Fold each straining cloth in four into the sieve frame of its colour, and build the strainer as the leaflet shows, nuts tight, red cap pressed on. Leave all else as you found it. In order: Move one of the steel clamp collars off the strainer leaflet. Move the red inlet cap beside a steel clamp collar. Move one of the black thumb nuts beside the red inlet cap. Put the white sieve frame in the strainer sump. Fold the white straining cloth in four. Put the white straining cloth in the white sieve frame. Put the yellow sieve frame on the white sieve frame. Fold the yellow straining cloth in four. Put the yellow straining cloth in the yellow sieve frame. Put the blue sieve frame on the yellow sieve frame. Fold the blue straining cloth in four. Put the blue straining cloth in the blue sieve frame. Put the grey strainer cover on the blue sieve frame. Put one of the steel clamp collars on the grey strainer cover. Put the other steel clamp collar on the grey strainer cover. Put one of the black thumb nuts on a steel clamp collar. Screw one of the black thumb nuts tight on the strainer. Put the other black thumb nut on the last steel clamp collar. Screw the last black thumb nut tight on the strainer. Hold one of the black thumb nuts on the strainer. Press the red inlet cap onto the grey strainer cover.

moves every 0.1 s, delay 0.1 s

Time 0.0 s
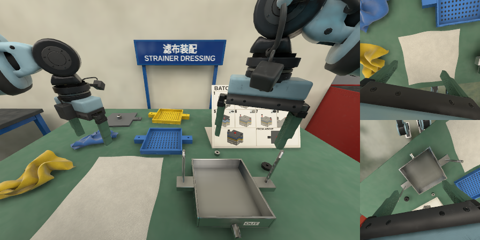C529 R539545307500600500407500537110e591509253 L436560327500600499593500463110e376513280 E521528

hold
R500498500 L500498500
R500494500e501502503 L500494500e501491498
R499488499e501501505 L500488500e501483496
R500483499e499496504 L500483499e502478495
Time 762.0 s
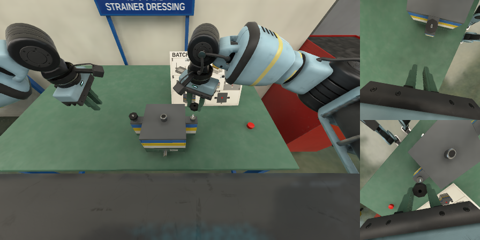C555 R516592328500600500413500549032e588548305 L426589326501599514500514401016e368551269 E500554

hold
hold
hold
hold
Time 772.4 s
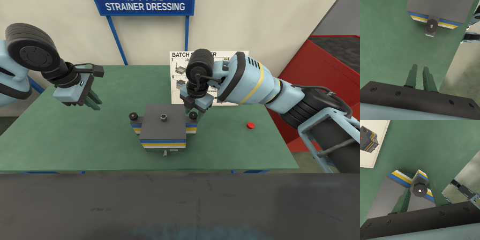C555 R516605327500600499584499446050e587564303 L426589326501599514500514401016e368551269 E500554

R501500500500451500500
R501500501500451500500
R500500500500450500500
R499500500500450500500
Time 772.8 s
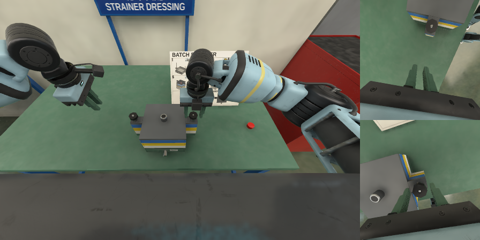C555 R516605327501600500598499518050e588562303 L426589326501599514500514401016e368551269 E500554

R500500500500451500500
R500500500500451500500
R500500500500451501500
R500500500500450501500
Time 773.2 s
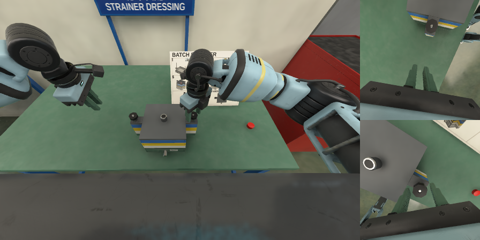C555 R516605327500600500560500580050e588560303 L426589326501599514500514401016e368551269 E500554

R500500500500450500500
R499500500500451500500
R499500500500451500500
R500500500500458500500
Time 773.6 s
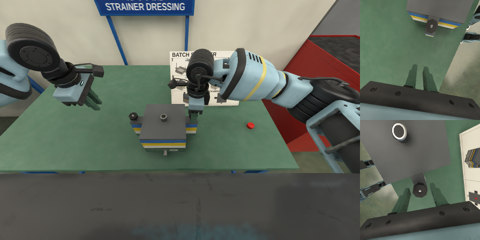C555 R516605327500600500490500599050e589558304 L426589326501599514500514401016e368551269 E500554

R501499500500477500500
hold
R500500500
hold
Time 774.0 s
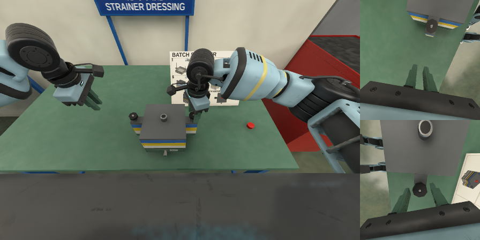C555 R516605327500600500470500595050e589558304 L426589326501599514500514401016e368551269 E500554

hold
R500500500500500500493
hold
R500500500500500500493
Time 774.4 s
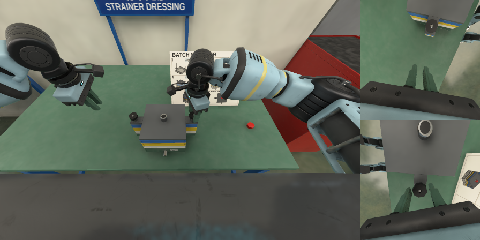C555 R516605327500600500470500595043e589558304 L426589326501599514500514401016e368551269 E500554

hold
R500500500500500500493
hold
R500500500500500500493
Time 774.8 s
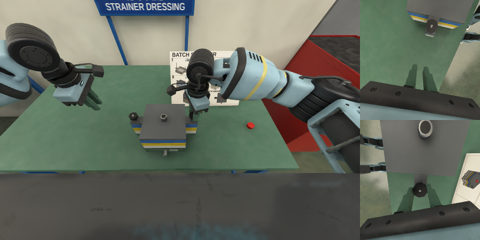C555 R516605327500600500470500595033e589558304 L426589326501599514500514401016e368551269 E500554

hold
R500500500500500500493
hold
hold
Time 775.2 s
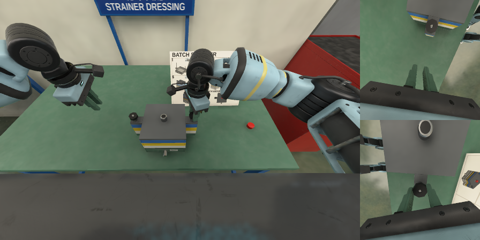C555 R516605327500600500470500595033e589558304 L426589326501599514500514401016e368551269 E500554

hold
hold
hold
R500500500500502500500
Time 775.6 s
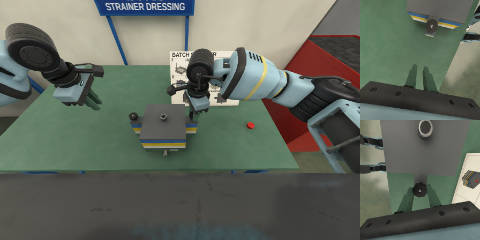C555 R516605327500600500470500595033e589558304 L426589326501599514500514401016e368551269 E500554

R500500500500508500500
R500500500500514500500
R500500500500516500500
R500500500500515500500
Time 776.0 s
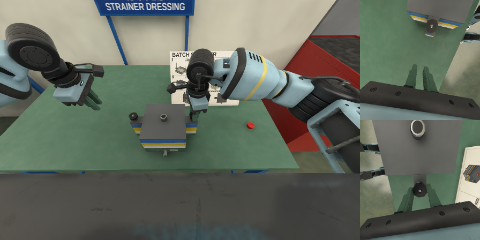C555 R516605327500600500487500599033e589558304 L426589326501599514500514401016e368551269 E500554

R500500500500515500500
R500500500500515500500
R500500500500515500500
R500500500500516500500
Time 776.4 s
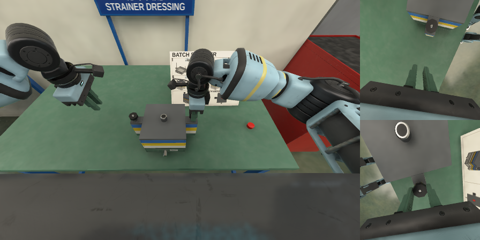C555 R516605327500600500507500600033e589559304 L426589326501599514500514401016e368551269 E500554

R500500500500516500500
R500500500500515500500
R500500500500515500500
R500500500500515500500
